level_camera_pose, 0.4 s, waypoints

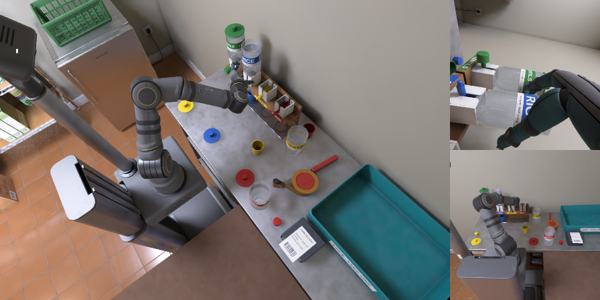R -13 798 749, 53 53 67, -61 -31 73, 81, tips 12 -7 104, 17 86 105, 3 89 105. Base. Camera 1082, -11 89 45, 99 12 0
R497699437553553567439469573081t500500500i500500500m500500500 B500500500

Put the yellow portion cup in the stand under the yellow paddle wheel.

R498710424545559567472438573073t500504500i500496500m500493501
